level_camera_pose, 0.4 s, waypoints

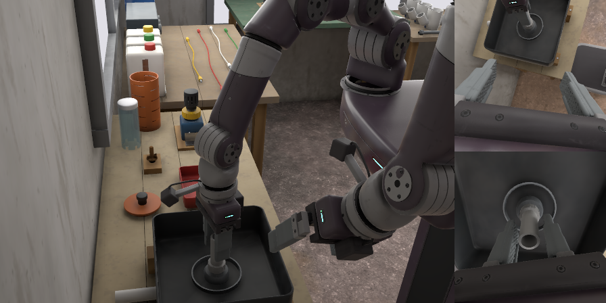R -4 624 687, 0 100 0, -43 0 90, 38. L 127 462 519, -39 79 47, 92 29 27, 94. Base. Camera 729, 1 51 86, 100 -2 0
R499656422500600500457500590038 L532615380461579547592529527094 B500500500

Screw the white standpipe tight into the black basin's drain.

R499656422500600500456500590018
